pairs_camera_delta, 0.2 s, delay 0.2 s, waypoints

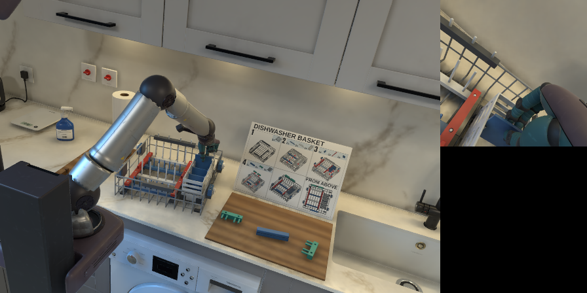R -70 48 1561, -12 84 53, 22 -50 84, 0, tips 15 41 124, 24 54 125, 5 54 125, -11 43 56, -22 42 51. Base. Camera 900, 13 -87 -47

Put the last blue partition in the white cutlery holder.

position x=-4 y=+28 z=+15 rotation rx=+0.2 ry=+0.2 rz=-0.3 thumb thumb_x=+3 thumb_y=+25 thumb_z=-12 index index_x=-3 index_y=-13 index_z=-6 middle middle_x=+0 middle_y=-12 middle_z=-7 ring ring_x=+1 ring_y=-1 ring_z=+0 little little_x=+0 little_y=+0 little_z=+0 | base forward=+0 left=+0 turn_left=+0.0
